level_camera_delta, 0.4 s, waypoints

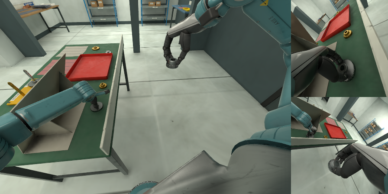R 102 187 358, 0 100 -1, -62 1 79, 23, tips 15 27 124, 24 66 125, 7 64 124. L -301 496 398, 0 100 0, 63 0 -78, 41, tips 15 -19 124, 24 -75 125, 6 -75 125. Base. Camera 525, 0 73 68, 100 0 0

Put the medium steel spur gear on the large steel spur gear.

R500500500500500500485t504533486i497479492m499486494 L500501500500500500486t500491500i500509500m500508500 B500500500
